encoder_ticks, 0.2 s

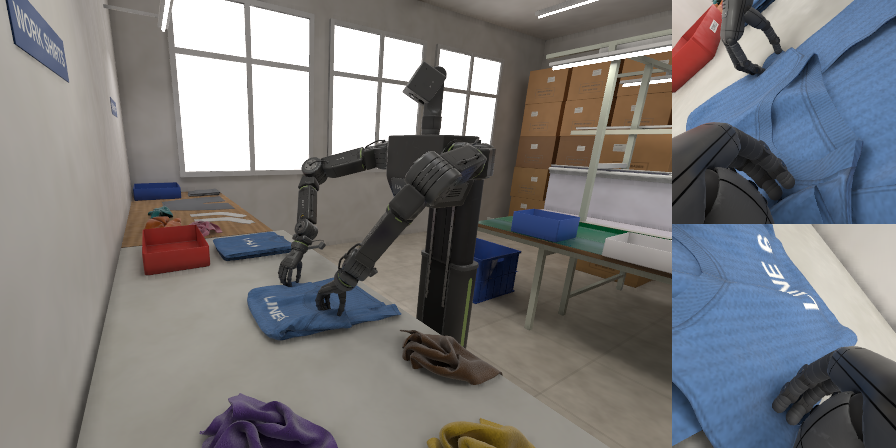R joints 74 47 -124 98 15 -25 78, 484 -185 15, 0 0 -100, 87 49 1, 33, tips 12 16 104, 18 62 105, 3 62 105, -11 61 102, -23 63 92. L joints 89 24 -144 90 24 3 60, 465 80 28, 0 0 -100, -29 96 0, 34, tips 12 -16 104, 17 -63 105, 3 -63 105, -11 -61 102, -23 -63 92. Torso joints 813. Base. Camera 909 845 514, -49 -84 -24, -87 50 3
2889,2583,643,3160,2218,1767,2931,33,12,16,104,18,62,105,3,62,105,-11,61,102,-23,63,92,3060,2324,408,3076,2318,2086,2728,34,12,-16,104,17,-63,105,3,-63,105,-11,-61,102,-23,-63,92,813,0,0,2048

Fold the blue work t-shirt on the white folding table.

2886,2577,642,3153,2220,1769,2932,14,14,33,100,17,54,104,3,58,104,-11,57,102,-23,59,92,3060,2329,408,3079,2317,2087,2726,17,14,-32,101,17,-55,104,3,-59,104,-11,-59,102,-23,-60,92,812,0,0,2048
